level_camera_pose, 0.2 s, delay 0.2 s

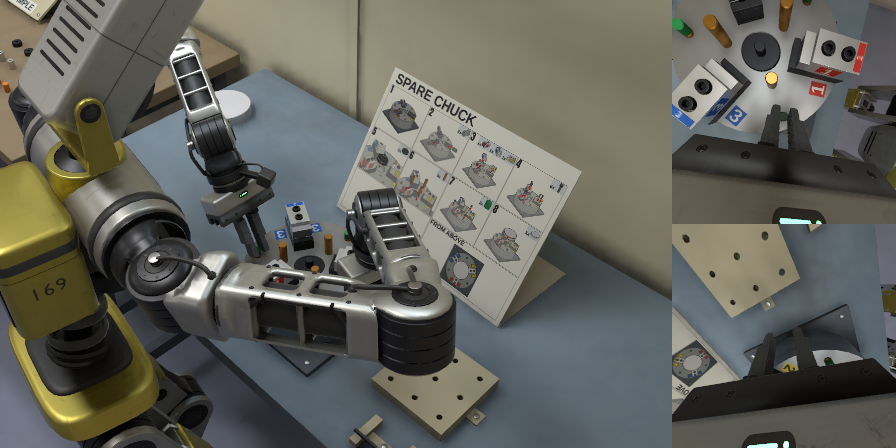R 55 929 808, 1 100 0, -87 0 -49, 26. L -142 930 951, 30 91 -30, -71 0 -70, 12. Base. Camera 1032, 0 68 74, 100 1 0
R514732452501600500413500451026 L464732488530591470429500430012 B500500500

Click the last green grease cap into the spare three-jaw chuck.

R514732452500600500413500451026 L464735488529591471429500429000
